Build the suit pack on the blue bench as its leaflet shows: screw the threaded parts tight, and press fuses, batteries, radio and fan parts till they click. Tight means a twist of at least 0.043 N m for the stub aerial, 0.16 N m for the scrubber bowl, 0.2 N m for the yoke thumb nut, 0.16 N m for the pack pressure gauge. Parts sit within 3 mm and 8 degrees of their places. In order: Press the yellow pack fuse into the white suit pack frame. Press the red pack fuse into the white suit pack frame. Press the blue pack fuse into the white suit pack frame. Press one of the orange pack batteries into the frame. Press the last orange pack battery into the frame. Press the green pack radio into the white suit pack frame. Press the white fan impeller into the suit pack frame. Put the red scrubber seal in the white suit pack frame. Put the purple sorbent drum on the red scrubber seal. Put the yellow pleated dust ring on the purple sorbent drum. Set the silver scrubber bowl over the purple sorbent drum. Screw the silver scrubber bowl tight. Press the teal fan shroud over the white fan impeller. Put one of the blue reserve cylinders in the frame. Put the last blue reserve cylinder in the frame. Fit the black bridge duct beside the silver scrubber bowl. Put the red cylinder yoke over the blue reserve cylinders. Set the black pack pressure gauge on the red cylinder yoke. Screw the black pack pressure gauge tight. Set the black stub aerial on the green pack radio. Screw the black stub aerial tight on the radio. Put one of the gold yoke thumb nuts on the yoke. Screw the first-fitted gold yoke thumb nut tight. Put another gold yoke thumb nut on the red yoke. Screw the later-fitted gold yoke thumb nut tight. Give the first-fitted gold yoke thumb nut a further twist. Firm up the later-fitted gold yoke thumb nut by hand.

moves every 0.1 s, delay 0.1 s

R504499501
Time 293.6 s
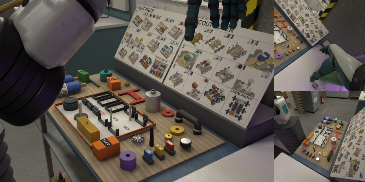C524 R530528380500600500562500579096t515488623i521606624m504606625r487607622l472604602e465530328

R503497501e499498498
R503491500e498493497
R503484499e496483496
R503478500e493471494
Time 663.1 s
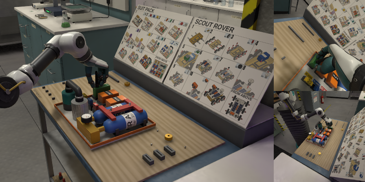C524 R458618526501600499562500579021t515529624i524565626m506565625r490541566l478539559e395590447

R499498500501472501500
R499498500
hold
hold
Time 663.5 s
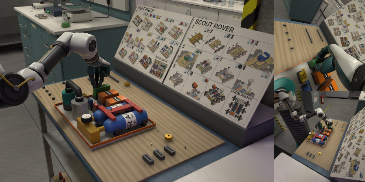C524 R458617526500600500532500595021t515529624i524565626m506565625r490540566l478539559e405586441

hold
hold
R501499500
R501499500
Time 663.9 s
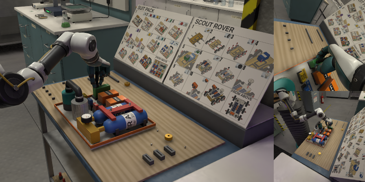C524 R458617526500600500532500595021t515529624i524565626m506565625r490540566l478539559e405586441

hold
hold
Rt500504500i500494500m500495500
R498499500500501500500
R499499500500502500500i500494499m500495500
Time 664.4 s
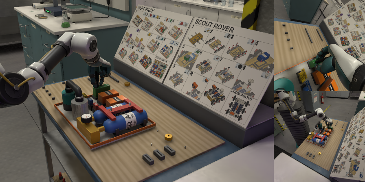C524 R459618526500600500533500594014t515532624i524561626m506561625r490540566l478539559e405586441

Rt500503501i500494500m500495500
R499498500500502499500t500503500i500495500m500495500
R498498500500504499500t500499500i500495500m500495500
R498499500500516500500i499499500m500495500
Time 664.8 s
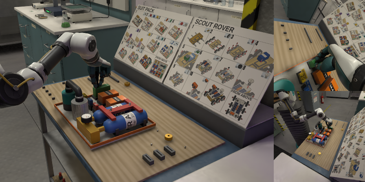C524 R459617526500600500537500593008t515533625i524556626m506556626r490540566l478539559e404586441

R499499500500527500500t500505499i499497499m500499499
R498498499500521500500t501511498i498495498m500497498r500500498l501501499
Rt501517495i498492497m499495496r500500497l501501497
Rt502516495i498492497m499492496r500500497
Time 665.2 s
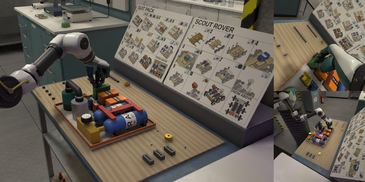C524 R459617526500600500560500580006t515534624i524555626m506556625r490540564l479540558e399589444

Rr500500497l501500498
Rr500500497l500500498
Rl500500498
R499498500i498491497r500500497l500500498
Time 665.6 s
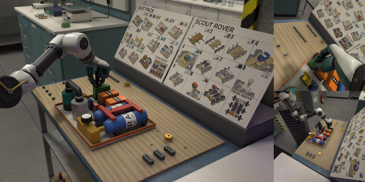C524 R459618526500600500560500580005t515535624i524555626m506555625r490540560l479540555e399589444

hold
Rm500493497r500501497l500501498
hold
hold
R499498500500518500500r500501499l500501498
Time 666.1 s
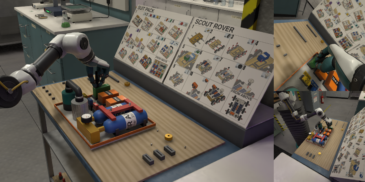C524 R459618526500600500560500580005t515535624i524555626m506555625r490541557l478541553e399589445

R499498500500533500500
R498498500500525499500
Rm500494497r499501499
hold
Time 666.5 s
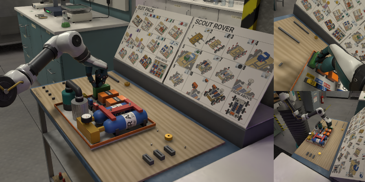C524 R459617526500600500582499557005t515535624i524555626m506555625r490542556l478542551e392591450

hold
R499498500500517501500
R499498500500532500500
R498498500499525499500
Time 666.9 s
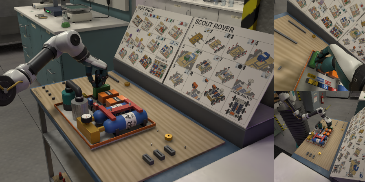C524 R459618526499600501590500544005t515535624i524555626m506555625r490542556l478542551e391591452

hold
R499498500500502500500
hold
hold
